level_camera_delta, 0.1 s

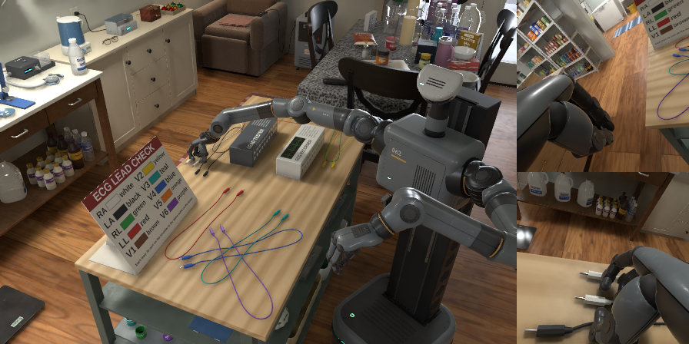R -269 1116 1687, -14 95 -29, -69 11 71, 11, tips 17 27 108, 26 66 109, 6 44 75, -13 40 67. L 197 838 816, -19 98 -2, 97 19 12, 0, tips 16 -40 123, 24 -51 124, 6 -50 124, -13 -52 121. Base. Camera 1129, 0 57 82, 100 0 0

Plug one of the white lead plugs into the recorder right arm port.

R501507500500500500499t500500499i500500500m500501500r500500500 L500500500t500497499i500502499m500500499r500500500 B500500500
